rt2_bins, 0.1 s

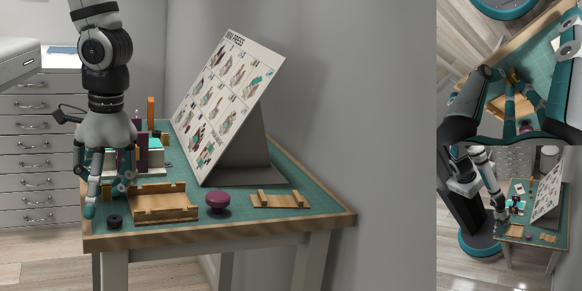R 394 -95 27, 0 0 -100, 95 30 0, 16, tips 0 -15 146, 104 -34 136, 9 15 146, -8 14 146, -104 -34 137. Base. Camera 593 -854 411, -1 94 -35, 100 3 7

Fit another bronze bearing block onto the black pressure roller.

0 128 128 128 128 128 128 253 128 128 128 127 128 128 128 128 128 128 128 128 128 128 128 128 128 128
